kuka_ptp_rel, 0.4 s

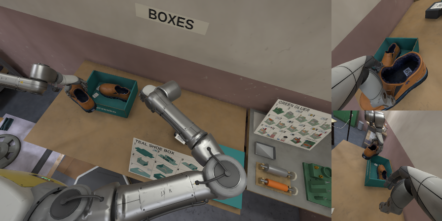R joints 65 84 -69 122 97 -43 -10, 558 -294 358, 0 0 -100, 50 87 0, 46, tips 13 19 134, 25 82 136, 6 82 136, -12 82 131. L joints 68 62 -91 119 49 -49 56, 572 162 233, -15 9 -98, -84 51 18, 78, tips 12 -9 134, 25 -102 137, 6 -104 135, -11 -106 131. Torso joints 870. Base. Camera 178 -417 1062, 46 3 -89, 23 -97 9

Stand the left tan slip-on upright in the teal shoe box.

R: PTP_REL {A1 0.06, A2 0.05, A3 0.01, A4 0.14, A5 -0.09, A6 -0.02, A7 0.17}
L: PTP_REL {A1 2.01, A2 -12.10, A3 2.41, A4 -7.23, A5 -1.66, A6 -11.88, A7 18.58}
L: GRIP(63.4)
